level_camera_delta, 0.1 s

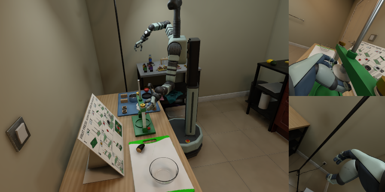R -93 375 1892, -7 99 -9, -100 -7 -1, 40, tips 12 13 104, 20 66 105, 6 66 105, -8 34 55. L -53 549 923, -89 29 -35, -37 1 93, 46, tips 12 1 104, 13 -79 105, 5 -37 57, -8 -34 51. Base. Camera 1529, -3 45 89, 100 7 0

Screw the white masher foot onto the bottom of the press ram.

R500500500500500500499t500500500i500500500m500501500r500500500 L501500499500528500499t501499500i500500500m500501504r500501504 B500500500
